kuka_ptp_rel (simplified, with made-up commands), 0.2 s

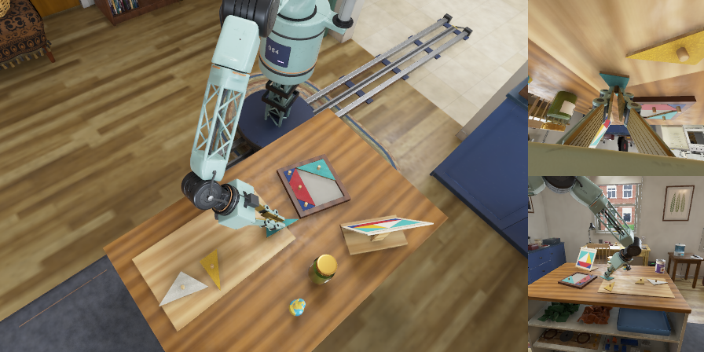R joints -13 68 68 -137 -70 43, 846 417 44, -40 56 -72, -82 -58 0, 10. Torso joints 172. Base. Camera 1285 527 1099, -46 -20 -86, -52 85 9

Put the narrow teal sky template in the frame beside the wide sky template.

PTP_REL {A1 0.02, A2 0.02, A3 -0.02, A4 0.00, A5 -0.05, A6 -0.02}
GRIP(7.2)
